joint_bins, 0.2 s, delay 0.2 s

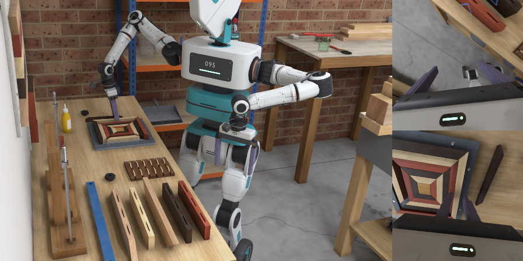R joints 45 121 -92 116 -78 52 29, 119 -534 59, -13 12 -98, -67 -74 0, 34. L joints 107 56 -117 117 -87 74 -121, 400 250 138, 0 0 -100, 0 -100 0, 128. Torso joints 364. Base. Camera 1782 768 957, -81 -41 -42, -47 88 6

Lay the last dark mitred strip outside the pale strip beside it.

131 125 124 98 143 135 98 67 128 128 128 128 128 128 128 255 128 128 128 128
